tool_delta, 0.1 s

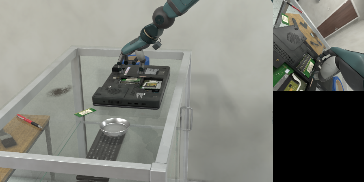R -23 520 1400, 3 98 18, -97 -1 23, 23, tips 19 24 124, 21 90 125, 5 35 76. Camera 584, -1 39 92, 100 2 0

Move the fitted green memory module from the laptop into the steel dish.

R500500502502500499501t500500500i500499500m500500501
